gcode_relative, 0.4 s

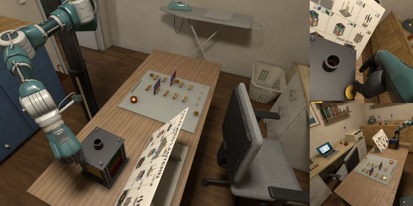R 77 -796 186, 1 0 -100, 58 -81 0, 12, tips 18 29 123, 15 70 125, 6 44 73, -9 33 67, -21 39 57. Base. Camera 288 -1145 769, 11 71 -70, 99 -13 2

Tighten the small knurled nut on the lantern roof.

G91 G1 X-10.5 Y18.5 Z0.6 A0.0 B0.0 C0.0 S18.3
M100 (base) -0.1 -0.4 -0.1
